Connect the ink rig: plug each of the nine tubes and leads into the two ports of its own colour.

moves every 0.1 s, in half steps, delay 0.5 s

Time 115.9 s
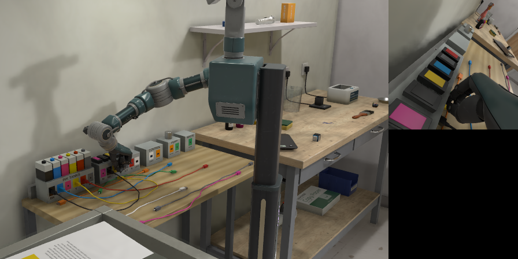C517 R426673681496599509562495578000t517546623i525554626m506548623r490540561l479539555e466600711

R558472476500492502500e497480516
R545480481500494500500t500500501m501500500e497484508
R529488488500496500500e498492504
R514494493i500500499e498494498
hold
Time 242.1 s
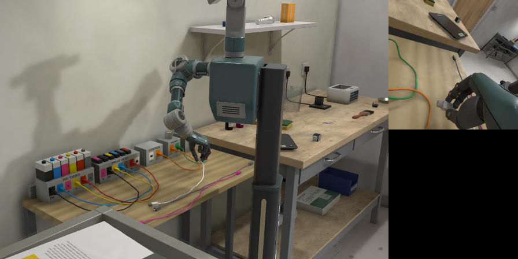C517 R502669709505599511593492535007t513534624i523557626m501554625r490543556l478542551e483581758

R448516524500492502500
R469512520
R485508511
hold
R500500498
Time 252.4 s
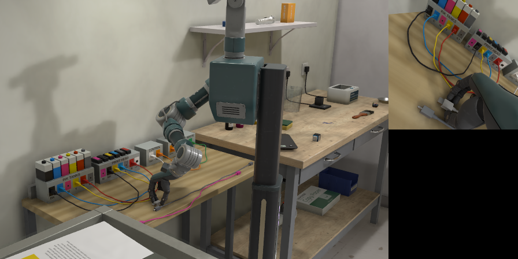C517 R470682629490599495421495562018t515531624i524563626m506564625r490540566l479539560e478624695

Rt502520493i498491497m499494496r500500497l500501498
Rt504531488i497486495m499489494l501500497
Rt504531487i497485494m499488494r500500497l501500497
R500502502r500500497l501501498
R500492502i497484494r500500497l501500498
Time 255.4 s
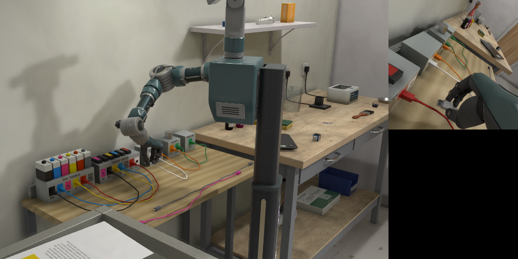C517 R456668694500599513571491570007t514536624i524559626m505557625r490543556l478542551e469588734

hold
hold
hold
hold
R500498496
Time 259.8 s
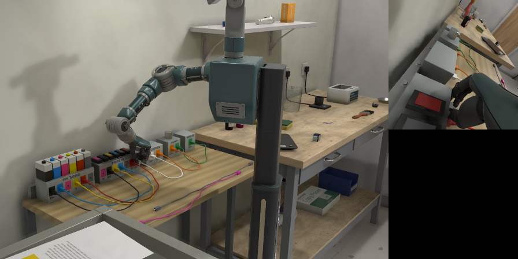C517 R444672705499599514575491565009t514536624i524561626m506559625r490542558l478541553e469589735

Rr500500502l500500502
R502496494t501492502r500500502
R505490490
R511480485t500492502r500499501
R520472478r500499501l501499501
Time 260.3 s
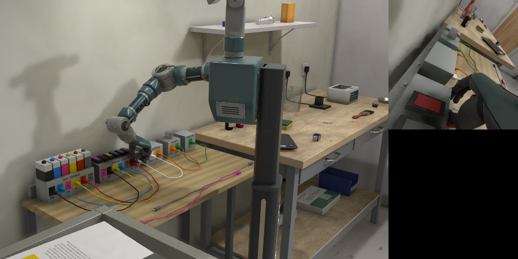C517 R444672706499599514575491565019t515532623i523565625m507566625r490541563l478540557e469588735

R530466474t498496501
R532468474t499503500
R526474478t499505499
R517484485t500505499
R507492491
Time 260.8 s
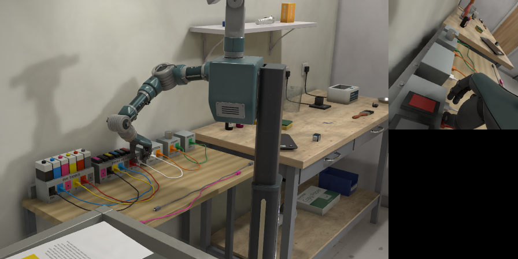C517 R446669703499599514575492565025t516524625i523565625m506564625r490540566l478540559e469587736

hold
hold
B500500501
B501501507
B503504519
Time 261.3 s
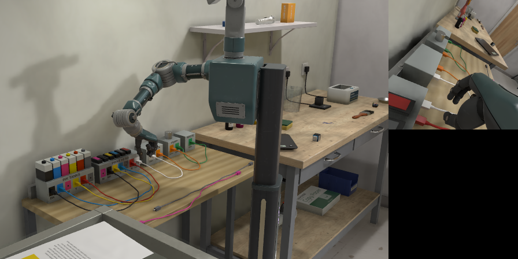C517 R452663699499599514575492565021t515528625i523565625m506564625r490540566l479539560e469584737

B505507533
B507509546
B508511557
B509513565
B510515571
B511515574
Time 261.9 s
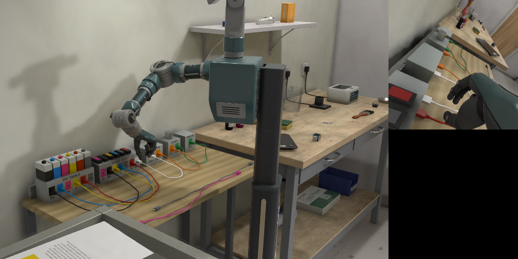C517 R448663693498599514572492569021t515529625i523565625m506564625r490540566l479539560e464584731

B510515575
B510515573
B509514569
B509512562
B507510553
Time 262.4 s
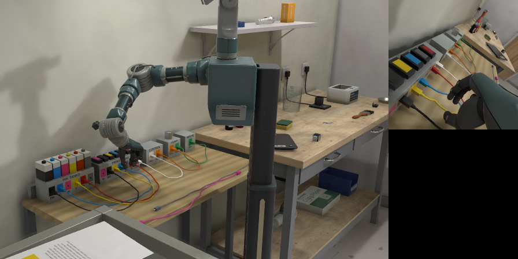C517 R436663662495599513553491585021t515529625i523565625m506564625r490540566l479539560e442584703

B506508542
B504506529
B503503515
hold
hold
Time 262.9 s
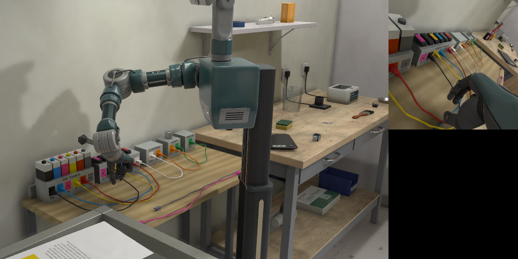C517 R431663628492599512530491595021t515529625i523565625m506564625r490540566l479539560e427584670

hold
hold
hold
R512500497500494500500
R522502498500486500500
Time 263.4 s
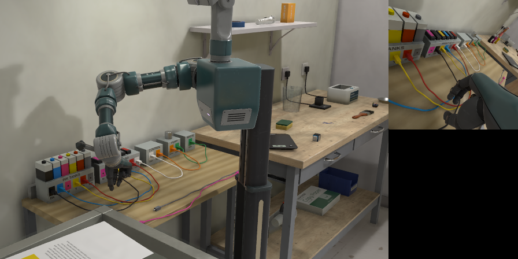C517 R432663621491599511525491596021t515529625i523565625m506564625r490540566l479539560e425584662

R534504499500476500500
R544508499500468500500
R558510498498458500500
R568512497498450500500
R572510497498446500500
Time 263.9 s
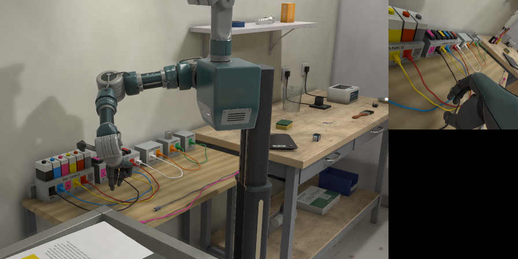C517 R433663621491599511520492598021t515529625i523565625m506564625r490540566l479539560e425584662

R572510497500446498500
R572508497500446498500
R572508499500446498500
R572512499500448498500e519518454
R568516499500450498500e520542468
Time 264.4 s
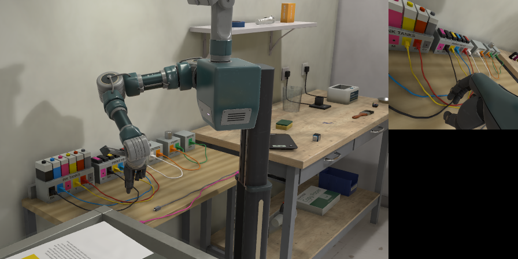C517 R448666620487599504480493598021t515529625i523565625m506564625r490540566l479539560e426585655

R554522498498456500500e519558487
R538530499498466500500e516556497
R520532501500476500500e512542503
R508528499500486500500e507528508
R502516500e503516508
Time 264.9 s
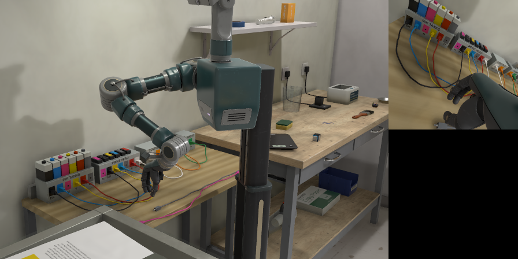C517 R467669620489599498436494577021t515529625i523565625m506564625r490540566l479539560e431590644

hold
hold
hold
hold
hold
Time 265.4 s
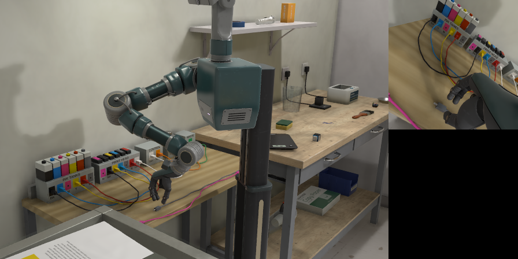C517 R472676619490599495422495563021t515529625i523565625m506564625r490540566l479539560e434601644

hold
R502500500
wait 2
R498508496t500502500m500499500e500508506
R495518492500502500500t500508498i500497499m500496499r500500499l500500499e503516510
R498522494t500502500i500499500m500499500r499500500l501500500e505518508
R502520498t500508498i500496499m500496499r500500499l500500499
R502518498t500497501i501500501m500501501r500500501l500500501
R502516498
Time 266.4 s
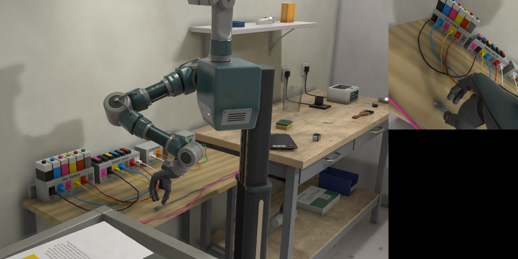C517 R471676619490599495422495563020t515529625i523565625m506564625r490540566l479539560e434601645

hold
Rm500501500
hold
Rt500497500m500502500
Rt500501500i500496499m500498500
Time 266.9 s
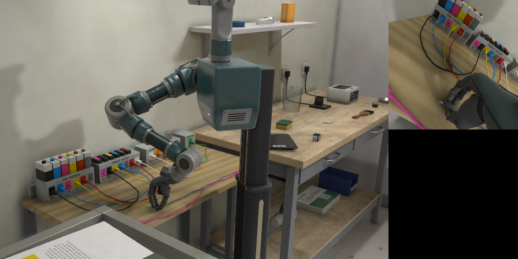C517 R471682618490599495423495564015t515532624i524563626m506562625r490540566l479539560e435605646

Rt500503500i500494499m500496500
hold
Rt500504500i499496500m500495500
Rt500505500i499496500m500496500
Rt499500500i500501500m500495500
Rt500507498i499498499m500498499r500500499l500500499
R502504500t502518493i498493497m499494496r500500497l500500498
